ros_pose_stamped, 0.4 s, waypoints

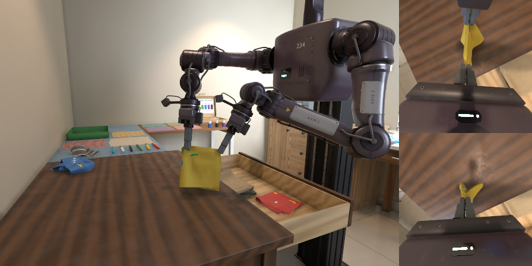R 564 -8 280, 11 12 -99, -51 -84 -16, 2. L 467 52 271, 46 -10 -88, -51 -84 -17, 3. Base. Camera 804 683 451, -37 -91 -17, -93 38 0
right_pose: {position: {x: 0.5643, y: -0.0083, z: 0.2799}, orientation: {x: -0.960, y: 0.269, z: -0.036, w: 0.075}}
right_gripper: {position: 0.0021}
left_pose: {position: {x: 0.4670, y: 0.0516, z: 0.2715}, orientation: {x: -0.929, y: 0.279, z: -0.242, w: 0.018}}
left_gripper: {position: 0.0033}
base: {forward: 0.0000, left: 0.0000, turn_left: 0.000}

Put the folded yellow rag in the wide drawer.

right_pose: {position: {x: 0.5547, y: -0.0103, z: 0.2801}, orientation: {x: -0.921, y: 0.371, z: -0.050, w: 0.106}}
right_gripper: {position: 0.0007}
left_pose: {position: {x: 0.4746, y: 0.0690, z: 0.2727}, orientation: {x: -0.893, y: 0.383, z: -0.234, w: 0.032}}
left_gripper: {position: 0.0000}
